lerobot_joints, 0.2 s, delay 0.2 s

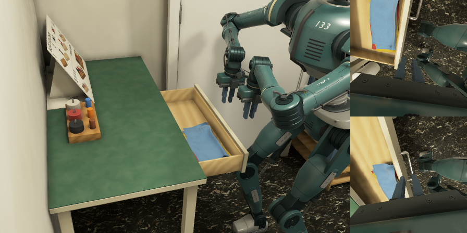R joints 35 61 -69 136 50 -87 -18, 273 -213 812, 5 0 -100, -100 1 -5, 18. L joints 68 9 -96 116 -116 92 18, 269 -33 847, 4 0 -100, -100 0 -4, 16. Torso joints 399. Base. Camera 906 951 1583, -27 -79 -55, -95 30 4
{"right_j1.pos": 35.1, "right_j2.pos": 61.1, "right_j3.pos": -69.3, "right_j4.pos": 136.5, "right_j5.pos": 49.6, "right_j6.pos": -87.0, "right_j7.pos": -18.2, "right_grip.pos": 17, "left_j1.pos": 68.2, "left_j2.pos": 9.1, "left_j3.pos": -96.2, "left_j4.pos": 116.3, "left_j5.pos": -115.9, "left_j6.pos": 91.8, "left_j7.pos": 17.8, "left_grip.pos": 14, "t1.pos": 398.9, "forward.pos": 0.0, "left.pos": 0.0, "turn_left.pos": 0.0}

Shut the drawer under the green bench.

{"right_j1.pos": 35.2, "right_j2.pos": 60.9, "right_j3.pos": -69.3, "right_j4.pos": 136.1, "right_j5.pos": 49.8, "right_j6.pos": -87.0, "right_j7.pos": -18.4, "right_grip.pos": 17, "left_j1.pos": 68.2, "left_j2.pos": 9.2, "left_j3.pos": -96.2, "left_j4.pos": 116.0, "left_j5.pos": -115.8, "left_j6.pos": 91.7, "left_j7.pos": 17.4, "left_grip.pos": 14, "t1.pos": 399.0, "forward.pos": -55.4, "left.pos": 0.0, "turn_left.pos": 0.0}
